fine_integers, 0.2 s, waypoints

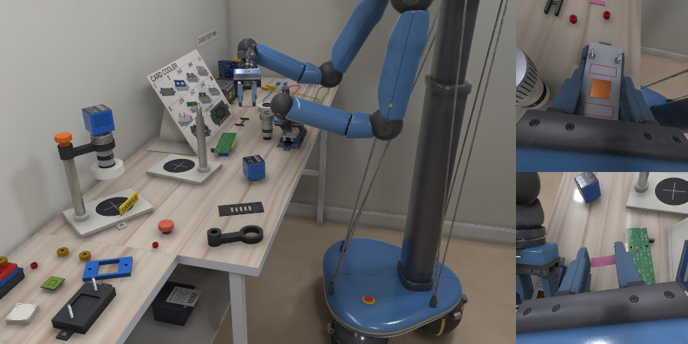R 537 -3 155, -4 77 -64, 100 5 0, 35. L 380 -45 48, -16 -77 -62, -98 20 0, 52. Base. Camera 387 1491 646, 7 -89 -45, -100 -7 -2
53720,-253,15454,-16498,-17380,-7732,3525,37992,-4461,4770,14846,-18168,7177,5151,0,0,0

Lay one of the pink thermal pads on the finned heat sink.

53728,-242,15443,-16498,-17379,-7731,3261,38010,-4439,4675,14893,-18209,7126,6251,3,1,1
